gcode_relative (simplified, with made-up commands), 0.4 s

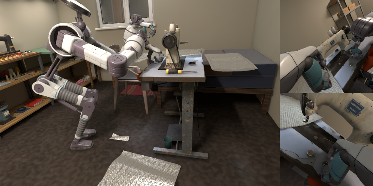R 770 -122 764, 0 0 -100, 96 -28 0, 14, tips 24 34 134, 26 82 136, 9 54 93. L 782 137 948, 24 -25 -94, -65 68 -34, 14, tips 24 -34 133, 26 -82 135, 8 -55 93. Base. Camera 522 -1602 1132, 6 92 -39, 99 -10 -8

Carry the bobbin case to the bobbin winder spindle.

T1 G91 G1 X-0.7 Y18.3 Z26.0 A0.7 B-0.8 C-3.9 S14.5
T2 G91 G1 X0.0 Y0.0 Z0.0 A0.0 B0.0 C0.0 S14.1
